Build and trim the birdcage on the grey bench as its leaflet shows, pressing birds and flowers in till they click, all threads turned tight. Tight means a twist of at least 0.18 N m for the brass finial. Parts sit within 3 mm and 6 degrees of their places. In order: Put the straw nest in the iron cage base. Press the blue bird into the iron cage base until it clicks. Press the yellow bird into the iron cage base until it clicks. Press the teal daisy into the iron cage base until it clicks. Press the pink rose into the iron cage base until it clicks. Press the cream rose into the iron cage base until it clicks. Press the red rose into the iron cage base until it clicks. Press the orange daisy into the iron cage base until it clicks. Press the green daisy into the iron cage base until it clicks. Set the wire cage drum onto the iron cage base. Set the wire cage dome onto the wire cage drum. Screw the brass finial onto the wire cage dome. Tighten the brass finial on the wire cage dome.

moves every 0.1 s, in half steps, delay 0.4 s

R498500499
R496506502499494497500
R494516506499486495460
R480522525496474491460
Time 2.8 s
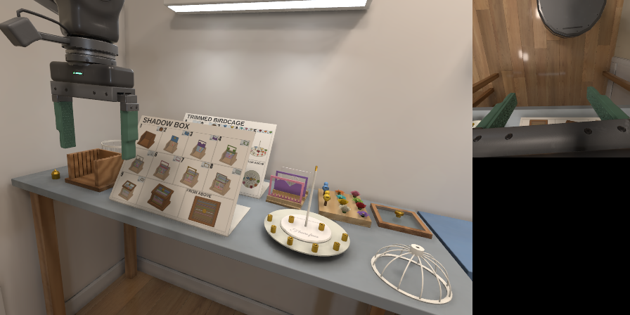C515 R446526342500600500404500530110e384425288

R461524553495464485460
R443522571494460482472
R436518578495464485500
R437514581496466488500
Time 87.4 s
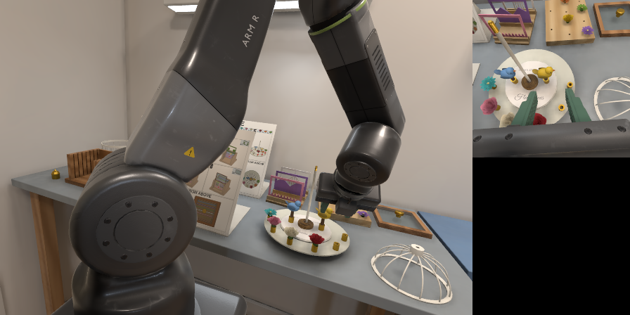C515 R566559379519574565596500471047e512432330

R540510595498500499500
R540512592497500501500
R540512592
R541512593
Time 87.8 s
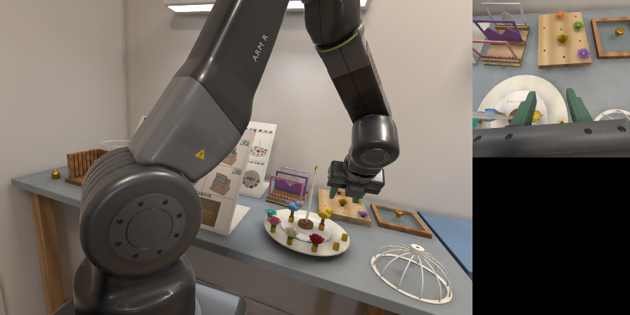C515 R579559398519575563596500471047e517437341

R541510593498500499500
R540510592
R540512592
R540514592500500500500
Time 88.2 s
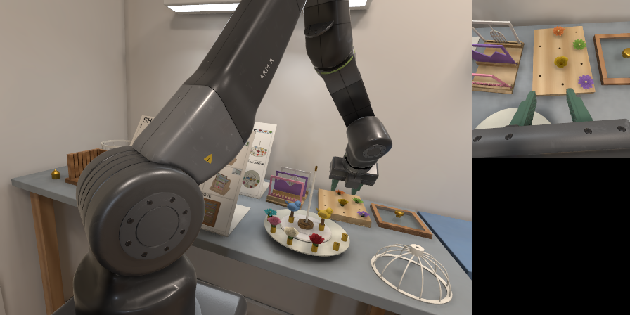C515 R589561419518577561596500471047e523445354

R541516591
R539522589498502499500
R536528583497502501500
R526530561
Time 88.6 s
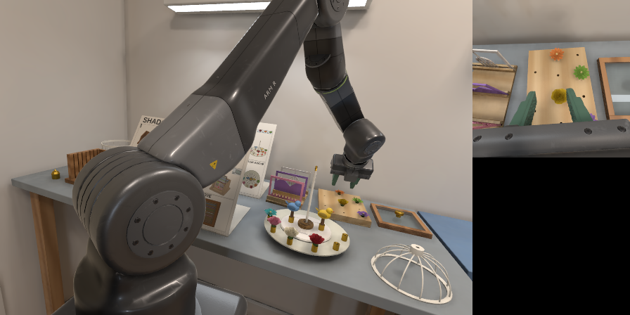C515 R597564438518577561596500471047e529456367

R514526534
R505514515
hold
hold
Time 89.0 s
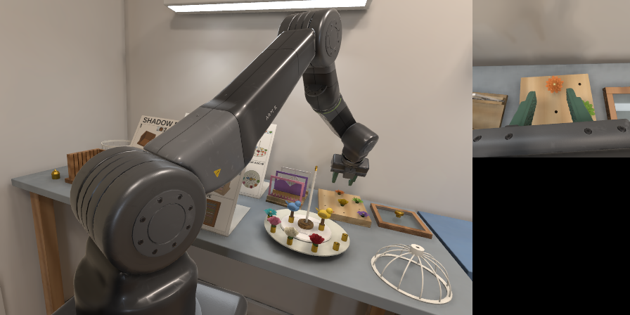C515 R607569460518579559596500471047e534471379

hold
hold
hold
hold
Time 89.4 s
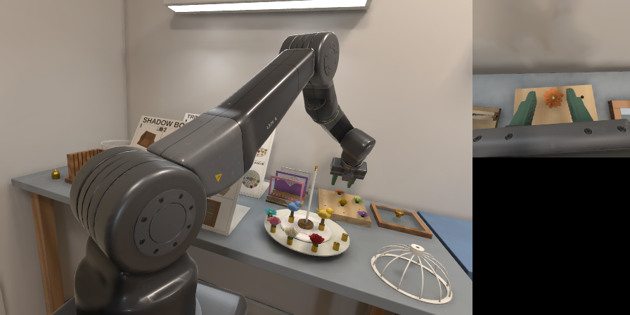C515 R610573465518579559596500471047e536477383

hold
R500514500
R502532504
R502536508
R502530508
R500516504
hold
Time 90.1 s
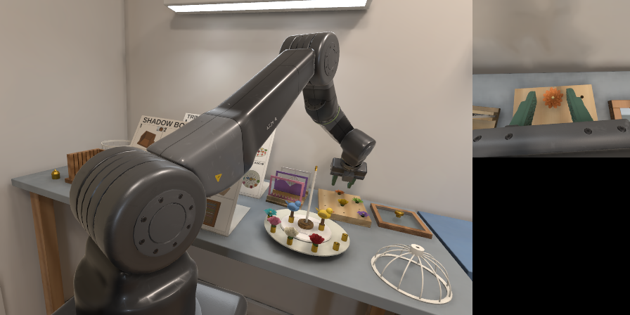C515 R610574465518579559596500471047e536478383

hold
R497498498498500499497
hold
hold
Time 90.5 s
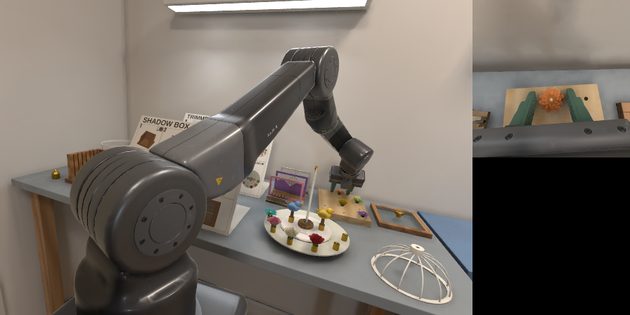C515 R611581467518579559596500471047e538483385

hold
hold
R498496499500500500497
hold
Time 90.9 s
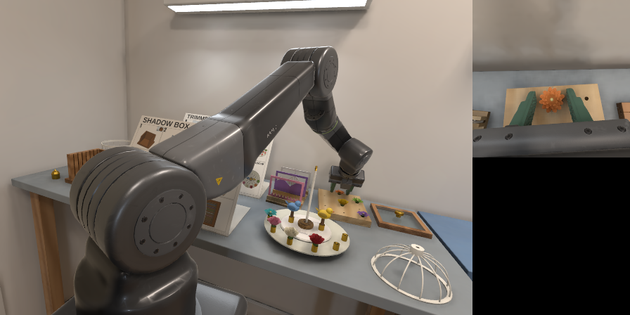C515 R611581467518579558596500471047e538483386

R498498499500500500497
hold
R498498499501500498497
hold
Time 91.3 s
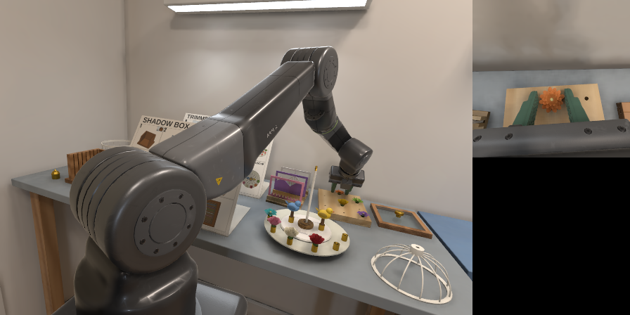C515 R611581467518579558596500471041e538483386

R497496498500500500497
hold
R498498499500500500497
hold
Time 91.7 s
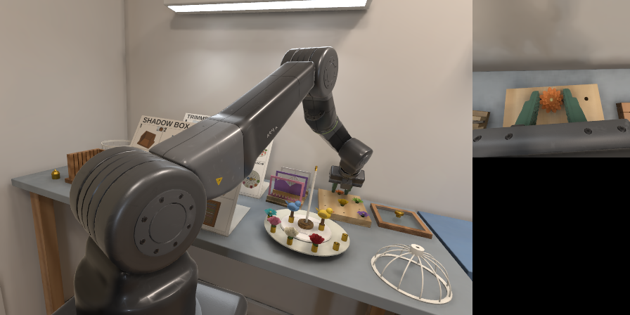C515 R611581467519579559596499471036e538483386

hold
hold
R498480499
R498462496
